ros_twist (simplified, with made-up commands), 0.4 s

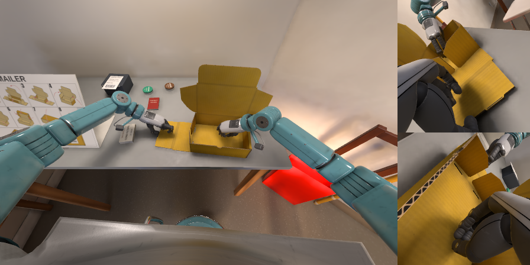R 516 -96 17, 27 -3 -96, 17 98 1, 2, tips 14 38 123, 20 53 122, 4 59 125. L 511 194 8, 0 -22 -98, 2 98 -22, 26, tips 16 -18 107, 16 -75 107, 6 -43 74. Base. Head 4 55. Camera 144 7 555, 57 4 -82, 7 -100 0

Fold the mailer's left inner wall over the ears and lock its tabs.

right_twist: {linear: {x: 0.000, y: 0.000, z: 0.000}, angular: {x: 0.00, y: 0.00, z: 0.00}}
right_gripper: {position: 0.007}
right_thumb: {thumb_x: 0.000, thumb_y: 0.000, thumb_z: 0.000}
right_index: {index_x: 0.000, index_y: 0.000, index_z: 0.000}
right_middle: {middle_x: 0.000, middle_y: 0.000, middle_z: 0.000}
left_twist: {linear: {x: -0.001, y: -0.005, z: 0.032}, angular: {x: 0.00, y: 0.00, z: 0.00}}
left_gripper: {position: 0.011}
left_thumb: {thumb_x: 0.000, thumb_y: 0.000, thumb_z: 0.000}
left_index: {index_x: 0.000, index_y: 0.000, index_z: 0.000}
left_middle: {middle_x: 0.000, middle_y: 0.000, middle_z: 0.000}
cmd_vel: {linear: {x: 0.000, y: 0.000}, angular: {z: 0.000}}
head: {pan: 0.00, tilt: 0.00}
